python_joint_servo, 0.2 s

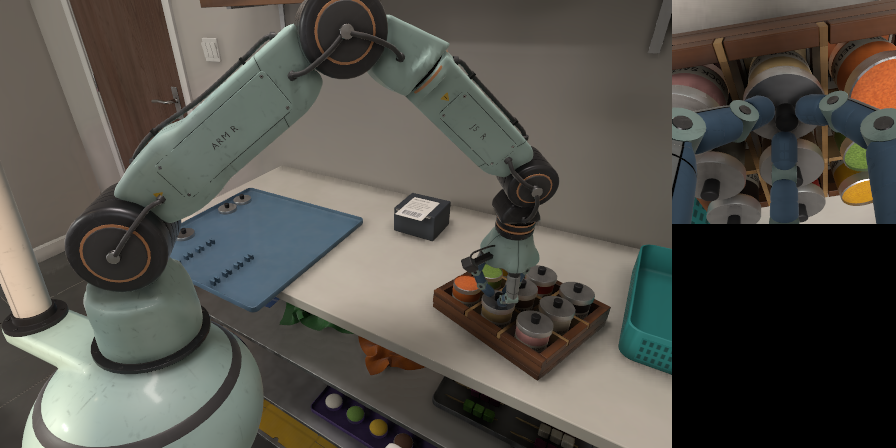R joints 54 44 87 16 44 -88, 352 -456 93, 11 3 -99, 91 39 12, 18, tips 0 -16 146, 15 9 146, -15 9 146. Torso joints 307. Base. Camera -316 -475 605, 77 41 -49, 44 -90 -6
arm.servo_j([0.944, 0.772, 1.525, 0.274, 0.763, -1.535])
arm.gripper.move(0.018)
arm.move_thumb(0.000, -0.016, 0.146)
arm.move_index(0.015, 0.009, 0.146)
arm.move_middle(-0.015, 0.009, 0.146)
torso.move(0.307)
base.move(0.000, 0.000, 0.000)

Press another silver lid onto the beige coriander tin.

arm.servo_j([0.947, 0.757, 1.525, 0.270, 0.778, -1.532])
arm.gripper.move(0.033)
arm.move_thumb(0.000, -0.024, 0.146)
arm.move_index(0.021, 0.013, 0.146)
arm.move_middle(-0.022, 0.013, 0.146)
